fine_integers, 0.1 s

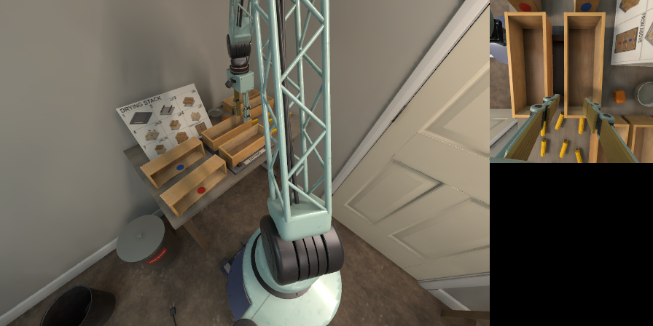R 642 -404 152, 0 -5 -100, 99 -14 0, 63. Base. Camera 36 156 690, 47 -45 -76, -69 -72 0
64245,-40424,15196,23439,20408,-541,6348,0,0,0

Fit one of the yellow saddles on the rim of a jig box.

62306,-45473,14859,24234,19647,-426,3178,0,-9,4
